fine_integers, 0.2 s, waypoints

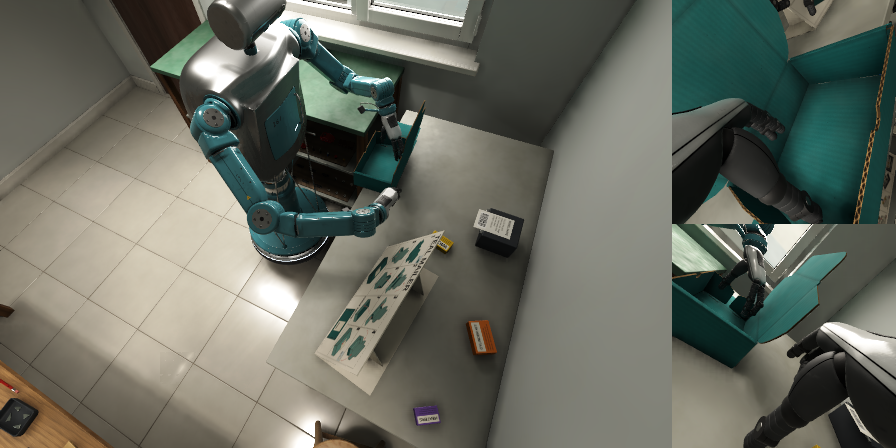R 587 -96 877, 8 40 -91, 20 89 41, 72, tips 15 -13 123, 15 106 124, 6 43 74. L 485 177 840, 2 -1 -100, -81 59 -2, 96, tips 15 8 124, 21 -102 125, 4 -103 125. Base. Camera 744 -709 1805, -27 44 -86, 90 44 -6
58703,-9621,87696,3322,30156,6433,7199,1492,-1252,12289,1496,10564,12365,609,4329,7417,48474,17685,84035,-14201,27918,-237,9571,1500,825,12398,2099,-10236,12502,425,-10257,12511,0,0,0

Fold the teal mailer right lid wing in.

58486,-7688,87670,3200,30196,6212,7164,1501,-1262,12292,1506,10473,12383,576,4281,7450,48698,17694,79653,-14371,27929,13,9600,1501,817,12398,2106,-10193,12497,422,-10194,12514,-7,-3,0
